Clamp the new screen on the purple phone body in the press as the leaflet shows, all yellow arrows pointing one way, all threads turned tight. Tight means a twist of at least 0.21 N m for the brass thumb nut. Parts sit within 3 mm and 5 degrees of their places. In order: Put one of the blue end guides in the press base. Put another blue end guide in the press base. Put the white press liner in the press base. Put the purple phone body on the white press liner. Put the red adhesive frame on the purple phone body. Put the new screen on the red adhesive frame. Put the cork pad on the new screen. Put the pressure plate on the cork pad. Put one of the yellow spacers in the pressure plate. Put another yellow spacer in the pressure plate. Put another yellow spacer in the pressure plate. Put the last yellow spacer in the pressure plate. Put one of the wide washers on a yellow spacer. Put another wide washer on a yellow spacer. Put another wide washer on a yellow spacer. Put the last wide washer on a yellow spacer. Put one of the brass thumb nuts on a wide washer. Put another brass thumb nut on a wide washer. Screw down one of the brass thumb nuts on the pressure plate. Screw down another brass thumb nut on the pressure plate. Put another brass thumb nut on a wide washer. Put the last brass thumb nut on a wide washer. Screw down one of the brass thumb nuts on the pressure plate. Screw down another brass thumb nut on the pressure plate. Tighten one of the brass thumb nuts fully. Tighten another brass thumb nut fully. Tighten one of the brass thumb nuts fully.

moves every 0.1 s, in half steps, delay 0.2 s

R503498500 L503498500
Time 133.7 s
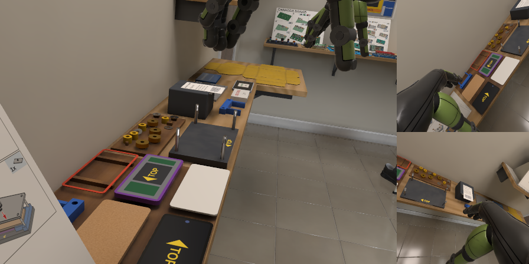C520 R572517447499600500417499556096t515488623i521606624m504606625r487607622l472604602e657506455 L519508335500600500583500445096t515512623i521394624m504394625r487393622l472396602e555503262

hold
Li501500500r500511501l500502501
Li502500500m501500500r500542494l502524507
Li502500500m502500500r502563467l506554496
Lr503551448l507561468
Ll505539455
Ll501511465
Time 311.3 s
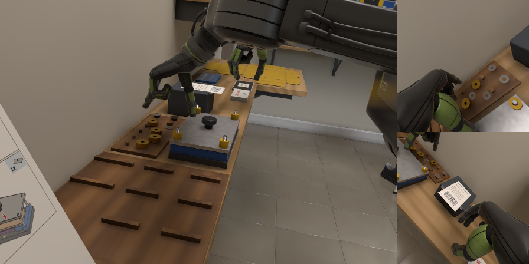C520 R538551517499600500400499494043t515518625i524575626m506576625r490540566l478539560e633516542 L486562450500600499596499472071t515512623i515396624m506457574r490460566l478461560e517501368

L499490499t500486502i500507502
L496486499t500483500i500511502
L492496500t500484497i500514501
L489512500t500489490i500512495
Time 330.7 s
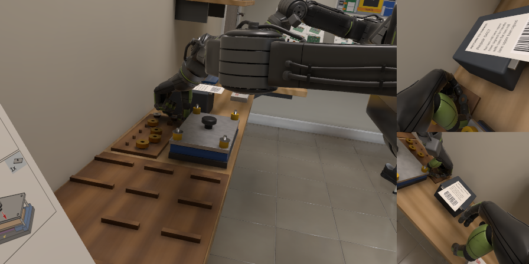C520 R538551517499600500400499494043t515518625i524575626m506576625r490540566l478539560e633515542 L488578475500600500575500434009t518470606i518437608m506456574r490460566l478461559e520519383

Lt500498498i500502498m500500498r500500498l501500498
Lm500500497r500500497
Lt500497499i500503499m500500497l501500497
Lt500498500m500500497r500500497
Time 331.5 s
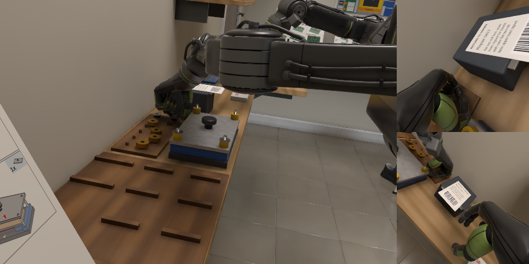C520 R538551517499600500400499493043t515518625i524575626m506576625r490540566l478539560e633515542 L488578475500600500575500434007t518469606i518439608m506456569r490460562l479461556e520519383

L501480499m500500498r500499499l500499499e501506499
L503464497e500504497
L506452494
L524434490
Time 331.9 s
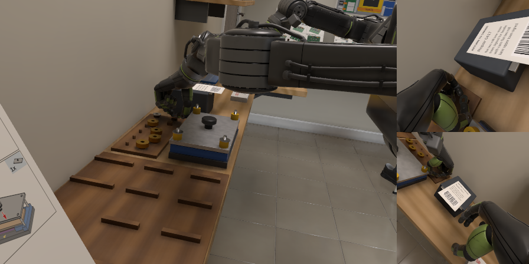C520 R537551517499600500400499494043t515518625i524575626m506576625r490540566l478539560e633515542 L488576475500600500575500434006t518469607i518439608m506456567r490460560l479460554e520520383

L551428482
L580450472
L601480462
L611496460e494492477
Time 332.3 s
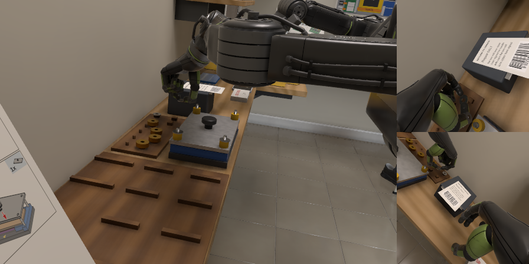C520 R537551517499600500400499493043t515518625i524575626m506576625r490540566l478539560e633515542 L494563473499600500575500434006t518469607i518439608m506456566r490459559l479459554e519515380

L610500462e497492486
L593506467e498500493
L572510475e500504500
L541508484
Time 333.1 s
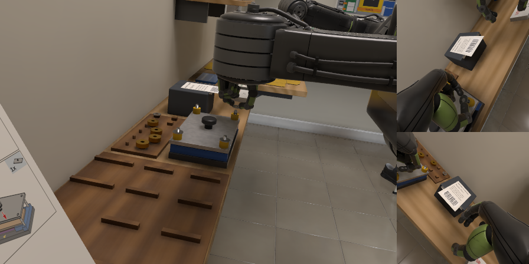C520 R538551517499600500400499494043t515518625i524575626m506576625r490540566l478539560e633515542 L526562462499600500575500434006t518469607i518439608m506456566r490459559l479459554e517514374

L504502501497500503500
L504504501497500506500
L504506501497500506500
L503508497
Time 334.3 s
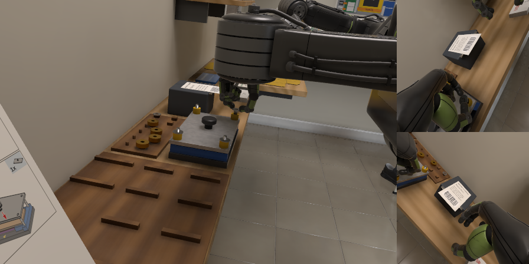C520 R538551517499600500400499493043t515518625i524575626m506576625r490540566l478539560e633515542 L526564463497600498575501434006t518469606i518439608m506456566r490459559l479459554e518514376

hold
hold
L501496496501500496500
L500494497503500491500
L500494497501500490500
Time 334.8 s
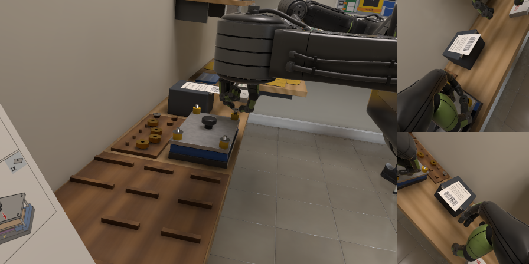C520 R538551517499600500400499494043t515518625i524575626m506576625r490540566l478539560e633515542 L526564463497600498575501434006t518469606i518439608m506456566r490459559l479459554e518514376

L500494497501500490500
L500496497
L500500497
L501500499
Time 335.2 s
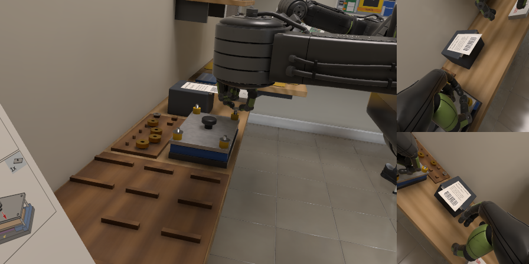C520 R538551517499600500400499493043t515518625i524575626m506576625r490540566l478539560e633515542 L526564462504600499575496434006t518469607i518439608m506456566r490459559l479459554e517515374

L503500500
L501498499
hold
L501498496
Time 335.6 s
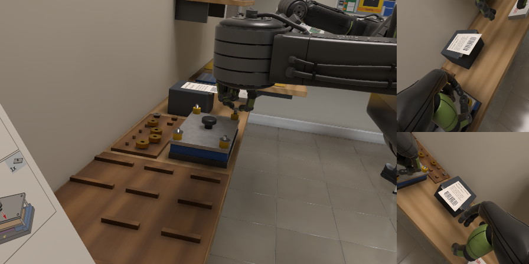C520 R538551517499600500400499493043t515518625i524575626m506576625r490540566l478539560e633515542 L526564463504600499575496434006t518469607i518439608m506456566r490459559l479459554e517515374

L503498497
hold
L500500500
L500504500
L501506499
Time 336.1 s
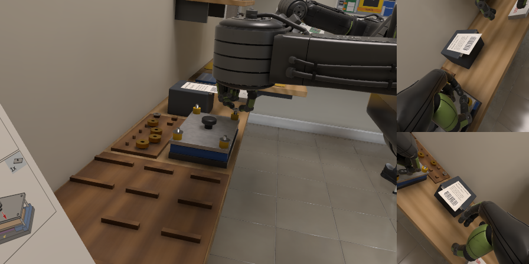C520 R538551517499600500400499493043t515518625i524575626m506576625r490540566l478539560e633515542 L526564462504600499575496434006t518469607i518439608m506456566r490459559l479459554e517515374

L503508497
L501498499
hold
hold
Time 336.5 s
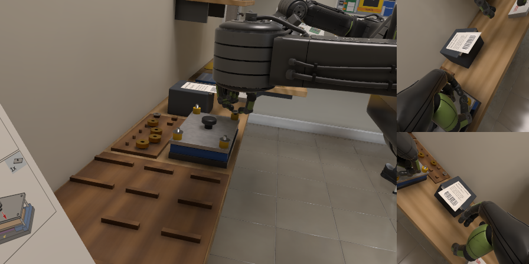C520 R538551517499600500400499493043t515518625i524575626m506576625r490540566l478539560e633515542 L526566462504600499575496434006t518469606i518439608m506456566r490459559l479459554e517516374

hold
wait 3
L503494497503500500500
L503490497506500500500
L504492499506500500500
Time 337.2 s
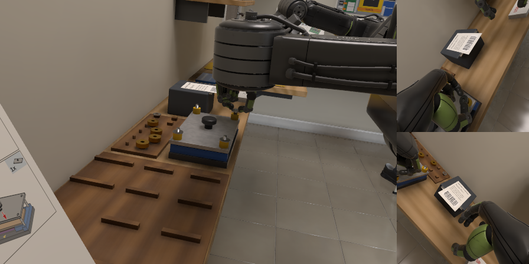C520 R538551517499600500400499494043t515518625i524575626m506576625r490540566l478539560e633515542 L526565462504600499575496434006t518469607i518439608m506456566r490459559l479459554e517516374

hold
L501500499
L499500499
L499500496
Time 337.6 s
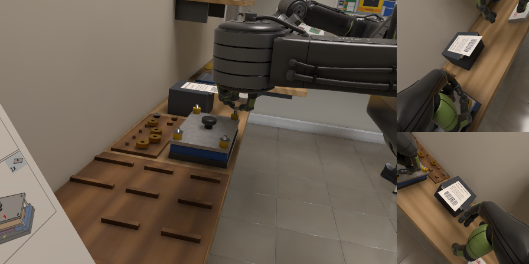C520 R538551517499600500400499494043t515518625i524575626m506576625r490540566l478539560e633515542 L526564463504600502575498434006t518469607i518439608m506456566r490459559l479459554e517516373

L503498494
L503498497
L501498501
hold
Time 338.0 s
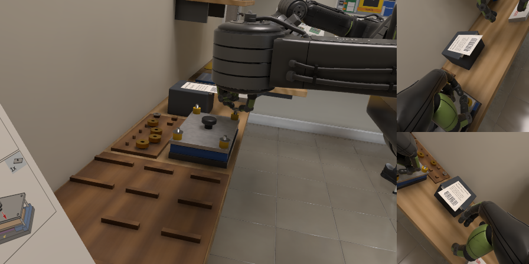C520 R538551517499600500400499494043t515518625i524575626m506576625r490540566l478539560e633515542 L526564462504600502575498434006t518469607i518439608m506456566r490459559l479459554e517516372

L501500496
L500502494
L501504496
L501506499
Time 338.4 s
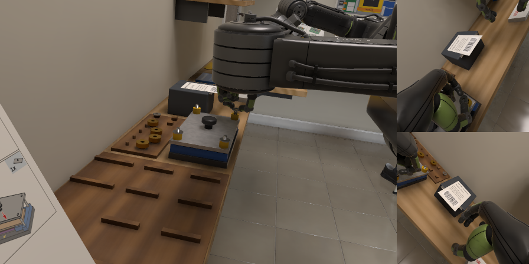C520 R538551517499600500400499493043t515518625i524575626m506576625r490540566l478539560e633515542 L526564463504600502575498434006t518469607i518439608m506456566r490459559l479459554e517516373

L503508500
hold
hold
Lr500499499
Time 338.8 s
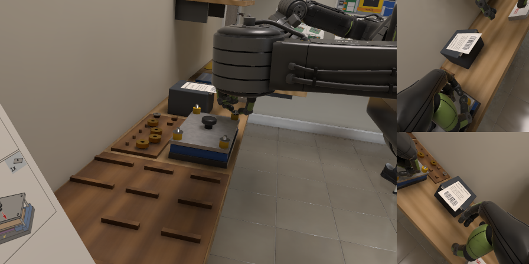C520 R537551517499600500400499493043t515518625i524575626m506576625r490540566l478539560e633515542 L526566462504600502575498434006t518469607i518439608m506456566r490459559l479459554e517517372

Li500501499
Lt500501500i500499500r500501500
Lt500503501i500497500r500501501
Lt500505501i500495500
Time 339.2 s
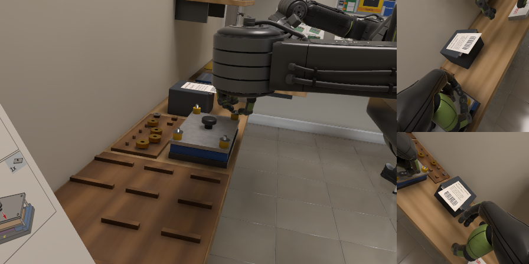C520 R537551517499600500400499493043t515518625i524575626m506576625r490540566l478539560e633515542 L526566463504600502575498434006t517469606i518439608m506456566r490458559l479459554e517518373

Lt500505500i499494500m500500503r500500502l500500502
Lm500500505
Lm500500506r500500502
Li500499500m500500505r500500502l500500502
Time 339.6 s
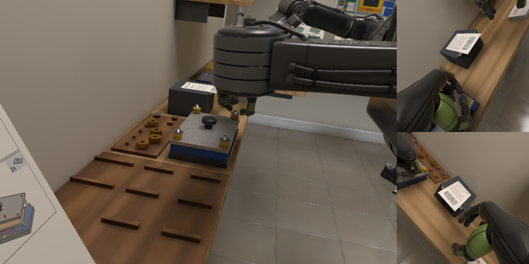C520 R538551517499600500400499494043t515518625i524575626m506576625r490540566l478539560e633515542 L526566463504600502575498434014t517474607i517433608m506456568r490459561l478459555e517518373

hold
Lm500500502r500500502
Lr500500502l500500501
hold
Lr500500502l500501501
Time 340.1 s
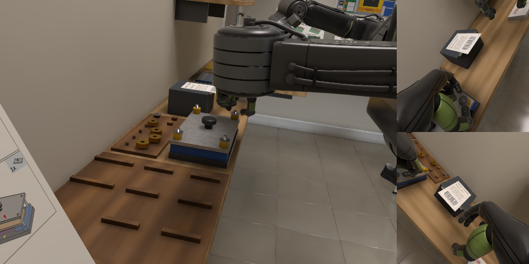C520 R538551517499600500400499493043t515518625i524575626m506576625r490540566l478539560e633515542 L526566463504600502575498434016t517475607i517432608m506456574r490459564l478459557e517518373

L496482499500506500500l501502502
L486460503499512501500
L458464512493528507500
L427488524489552514500
L406502531489566520500
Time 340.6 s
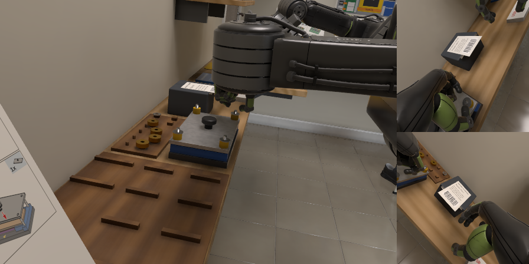C520 R538551517499600500400499493043t515518625i524575626m506576625r490540566l478539560e633515542 L524562463504600501572498431016t517475607i517431608m506456574r490459566l479461559e517515372

L400506531492568523500e502494516
L404508530495566523500e505498518
L410506527498564523500e506506525
L416506524500560520500e509514534
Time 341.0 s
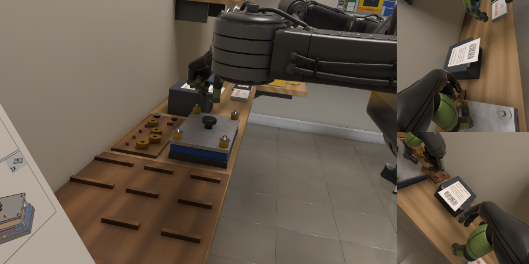C520 R537551517499600500400499494043t515518625i524575626m506576625r490540566l478539560e633516542 L505562469490599494536498407016t517475607i517431608m506456574r490459566l479461559e517513373

L421510521502556518500e513528544
L425504522503552520500e519520555
L444522515504540515500
L466538506503526511500
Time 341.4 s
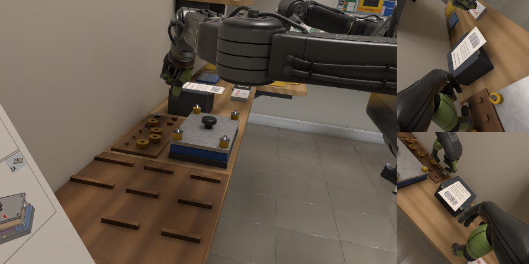C520 R538551517499600500400499494043t515518625i524575626m506576625r490540566l478539560e633515542 L486563475474597501492499400016t517475607i517431608m506456574r490459566l479461559e519516381

L486532500502512507500
L496512499
hold
hold
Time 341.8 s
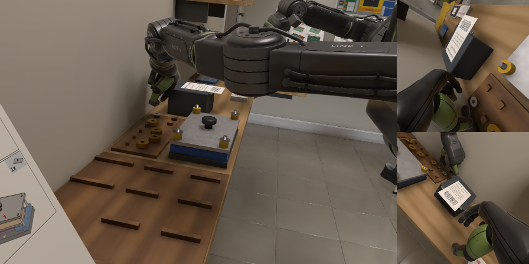C520 R538551517499600500400499494043t515518625i524575626m506576625r490540566l478539560e633516542 L476570478468594509472499404016t517475607i517431608m506456574r490459566l479461559e522521388

L501512496
L501528496
L500528497
L501518499
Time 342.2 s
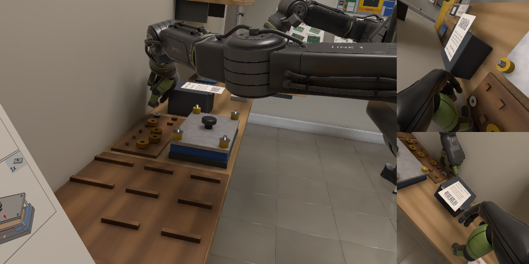C520 R538551517499600500400499493043t515518625i524575626m506576625r490540566l478539560e633515542 L476571478467594509472499404016t517475607i517431608m506456574r490459566l479461559e522522389

L503514497
L501512496
L501506496
hold
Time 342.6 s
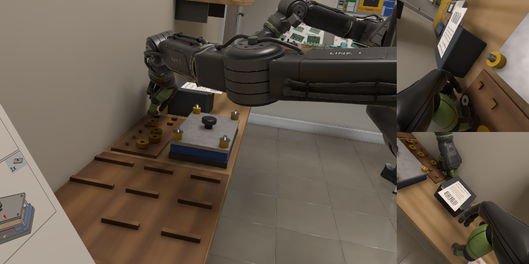C520 R538551517499600500400499493043t515518625i524575626m506576625r490540566l478539560e633515542 L476576478467594509472499404016t517475607i517431608m506456574r490459566l479461559e523525389

hold
Lt500495500i500505500
hold
Li501505500
Lt500498500i501505500
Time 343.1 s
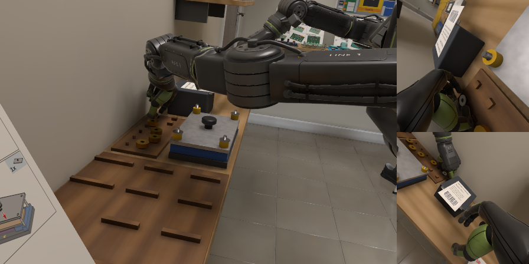C520 R538551517499600500400499493043t515518625i524575626m506576625r490540566l478539560e633515542 L476577478467594509472499404015t517474607i517432608m506456574r490459566l479461559e523526389

Li501505500
Lt500501500i500501500
Lt500500499i500502499m500500499r500500499l500500499
Lt500499498i500502498m500500497r500500497l500500498
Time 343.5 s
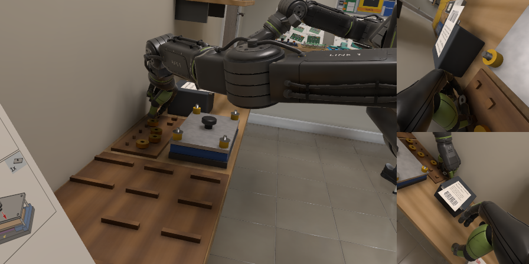C520 R538551517499600500400499494043t515518625i524575626m506576625r490540566l478539560e633515542 L476577478467594509472499404008t517470607i518438608m506456574r490459566l479461559e523526389

Lt500497498i500504498l501500497
Lm500500497r499500497
Lm500500497r499500497l500500497
L501498499t500498500m500500497
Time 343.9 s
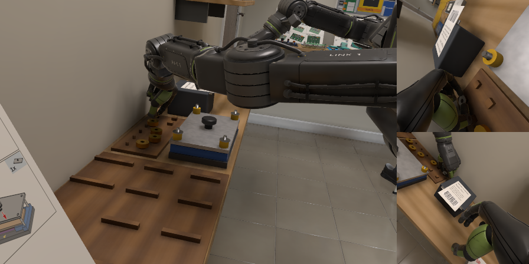C520 R538551517499600500400499494043t515518625i524575626m506576625r490540566l478539560e633515542 L476577478467594509472499404007t517470606i518439607m506456572r491459563l479461557e523526389

Lm500500497r500499498l500499498
Lm500500497r500499498
L501490499
L503482497
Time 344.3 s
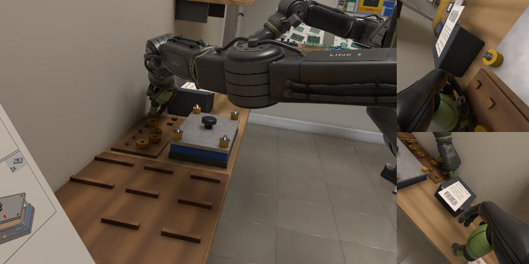C520 R538551517499600500400499493043t515518625i524575626m506576625r490540566l478539560e633515542 L476577478467594509472499404006t517469606i518439608m507456568r490459560l479461555e523525389

L511478494500496497500t500498499i500504499l500499499
L522476488500490494500t500498499i500503500
L546466478498478490500t500498499i500502500e477468452
L569458469498466484500i500502500
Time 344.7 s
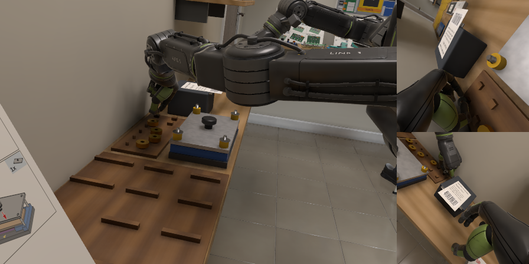C520 R537551517499600500400499494043t515518625i524575626m506576625r490540566l478539560e633515542 L477575478468594508473499404004t517468606i519442607m507456566r490459559l479460554e522524388

L567462471498466484500t500496501i500504501m500500508r500501507l501502506
L538480484
Lt500496501i500504501l500501505
Lt500497500
